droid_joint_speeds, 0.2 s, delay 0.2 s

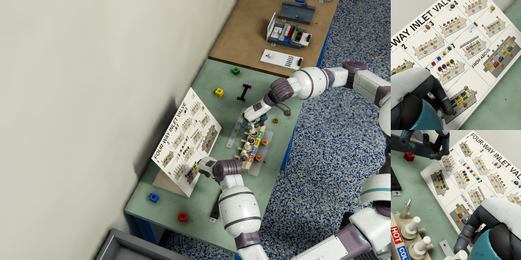R joints 63 50 -43 121 54 -72 19, 658 -149 133, 6 0 -100, 81 58 5, 2, tips 24 42 132, 27 72 135, 9 56 79. L joints 82 50 -64 110 53 -69 37, 737 166 133, 0 0 -100, -94 34 0, 27, tips 24 -25 133, 25 -92 135, 8 -54 93. Torso joints 503. Base. Camera 334 975 1772, 28 -50 -82, -91 -40 -7

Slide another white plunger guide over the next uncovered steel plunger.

[-0.02, -0.02, -0.03, -0.02, -0.03, 0.02, -0.02, 1.00, 0.000, 0.000, 0.000, 0.000, 0.000, 0.000, 0.000, 0.000, 0.000, 0.00, 0.00, 0.00, -0.01, 0.01, 0.01, -0.01, 0.76, 0.000, 0.000, 0.000, 0.000, 0.000, 0.000, 0.000, 0.000, 0.000, 0.000, 0.000, 0.000, 0.00]
